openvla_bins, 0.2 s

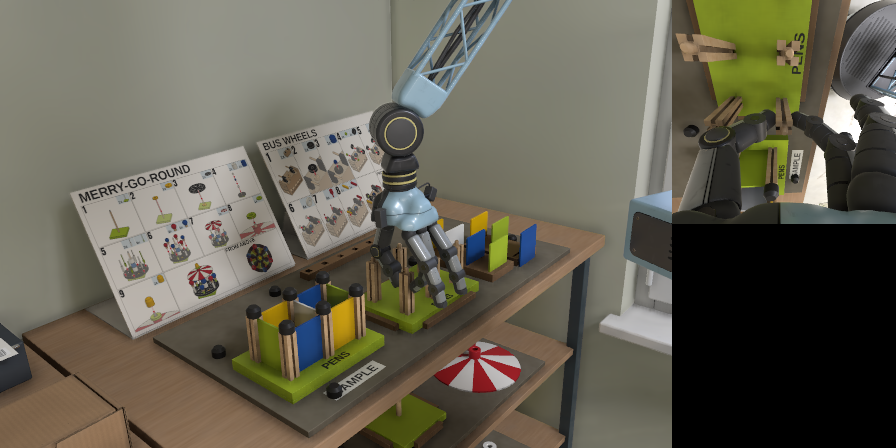R 130 100 1187, 10 94 33, 71 16 -68, 16, tips 0 -22 174, 30 95 176, 0 18 178, -30 94 176. Camera 627, -5 -93 -36

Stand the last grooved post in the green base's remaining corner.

128 128 128 128 128 128 31 128 125 128 128 129 128 128 131 128 128 129 128
